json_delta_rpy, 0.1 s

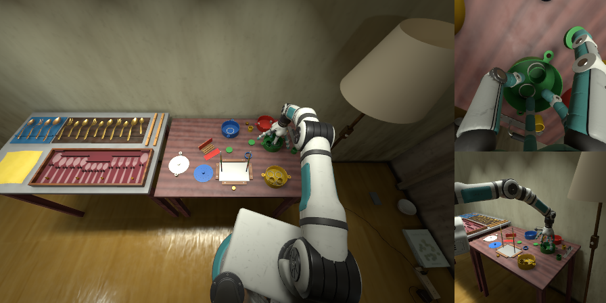R 738 136 75, -6 10 -99, 100 3 -6, 42, tips 0 -29 147, 98 -32 140, 18 24 147, -17 23 147, -98 -32 140. Base. Camera 10 211 968, 51 17 -84, 32 -95 0

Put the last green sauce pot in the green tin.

{"arm": {"position": {"x": 0.0, "y": -18.9, "z": 1.3}, "rotation": {"roll": -1.1, "pitch": -0.6, "yaw": 3.8}, "index": {"index_x": 4.7, "index_y": -1.4, "index_z": -4.6}, "little": {"little_x": -1.2, "little_y": 0.1, "little_z": -1.8}}}
